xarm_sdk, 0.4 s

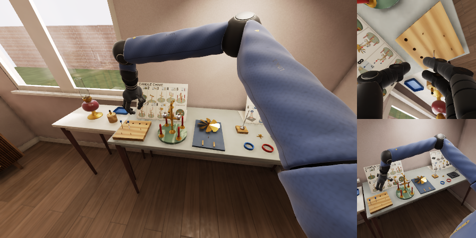R 844 180 992, 35 13 -93, -58 81 -10, 24, tips 0 -24 176, 15 22 178, -15 23 178. Base. Head -7 34. Camera 144 -13 1375, 82 -10 -57, -12 -99 0
arm.set_servo_cartesian([844.1, 179.5, 991.8, -173.6, 21.1, -142.2])
arm.set_gripper_position(133)
arm.move_thumb(0.0, -24.1, 176.0)
arm.move_index(15.2, 22.1, 177.8)
arm.move_middle(-15.2, 22.6, 178.0)
base.move(0.0, 0.0, 0.0)
head.move(-7.1, 34.4)

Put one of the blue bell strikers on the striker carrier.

arm.set_servo_cartesian([854.7, 216.7, 964.8, -189.2, 19.1, -179.4])
arm.set_gripper_position(135)
arm.move_thumb(0.0, -24.2, 176.0)
arm.move_index(15.2, 21.5, 177.7)
arm.move_middle(-15.2, 22.5, 178.0)
